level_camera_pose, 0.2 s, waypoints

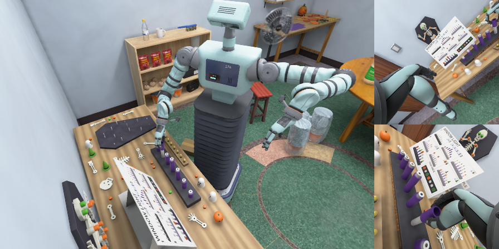R -156 825 804, 1 100 -2, -39 -2 -92, 21, tips 13 21 104, 20 55 106, 6 55 105. L 327 585 581, 0 100 0, 80 0 60, 81, tips 13 10 103, 18 -89 104, 3 -90 105. Base. Camera 957, -1 65 76, 100 2 0
R461706451501600498461498408021t500500500i500500500m500500500 L582646395500600500580500560081t500500500i500500500m500500500 B500500500

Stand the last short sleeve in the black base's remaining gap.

R461708451502600497461498408018t500502500i500498499m500498499
